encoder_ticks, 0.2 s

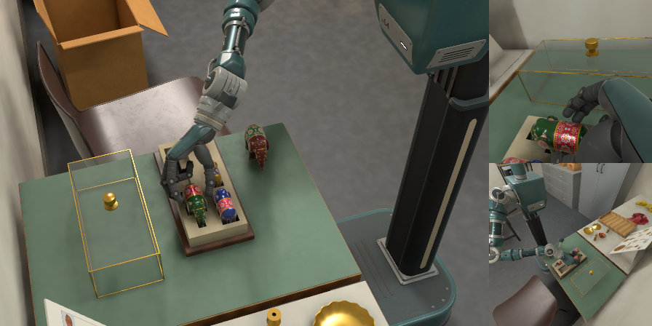R joints 45 38 -74 106 18 -36 100, 529 64 71, 5 71 -70, 100 -3 4, 44, tips 15 18 125, 23 77 126, 6 76 125, -10 40 66, -21 39 60. Torso joints 704. Base. Camera 695 889 1079, -21 -64 -74, -95 31 0
2557,2482,1201,3252,2251,1641,3191,44,15,18,125,23,77,126,6,76,125,-10,40,66,-21,39,60,704,0,0,2048

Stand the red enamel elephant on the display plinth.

2574,2502,1208,3294,2277,1613,3187,44,15,18,125,23,77,126,6,76,125,-10,41,65,-21,39,60,704,0,0,2048
